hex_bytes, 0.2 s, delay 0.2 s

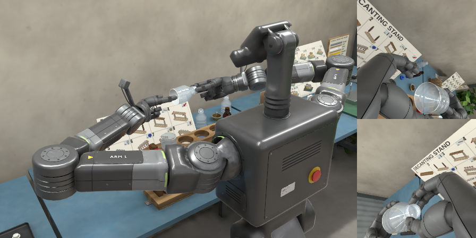R 40 491 1189, -83 0 -56, -52 38 77, 17, tips 16 30 124, 24 63 125, 6 62 125, -10 42 56, -22 42 51. L -63 492 1120, 83 0 56, 52 -37 -77, 78, tips 15 -1 125, 24 -93 125, 7 -93 125, -10 -40 66, -21 -39 60. Base. Camera 910, -2 45 89, 100 4 0

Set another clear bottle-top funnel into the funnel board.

800800800800800800FA78008008008008008008008008008008008008008008007F980F84681581A7FF315800800800800800800800800800800800800800800800800800800
